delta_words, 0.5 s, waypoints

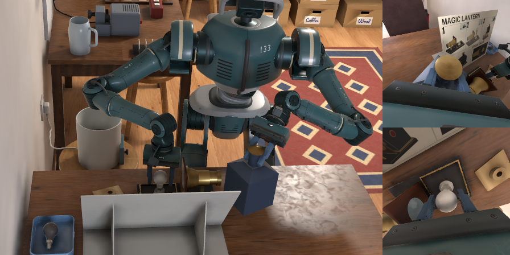R -3 1225 1495, 0 100 0, -100 0 5, 54. L 265 1068 1429, -47 56 -68, -83 -1 56, 35. Base. Camera 1314, 4 56 83, 100 -8 0

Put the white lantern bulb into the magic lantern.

R away 1 ccw 61 L up 1 tipaway 0 close 35 B500500500
